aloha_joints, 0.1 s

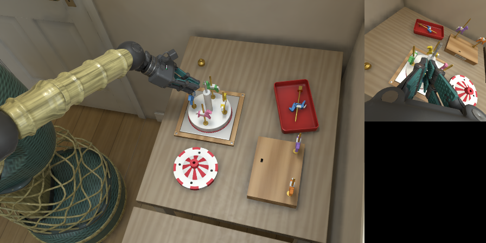R joints 146 20 43 114 83 54 99, 777 -61 170, 69 -13 -71, -18 -98 0, 5. Torso joints 471. Camera 817 -785 1177, -7 51 -86, 98 -11 -15
[2.557, 0.349, 0.745, 1.994, 1.445, 0.935, 1.731, 0.04, 0.471]

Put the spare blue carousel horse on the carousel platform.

[2.551, 0.346, 0.743, 1.996, 1.436, 0.933, 1.742, 0.00, 0.471]
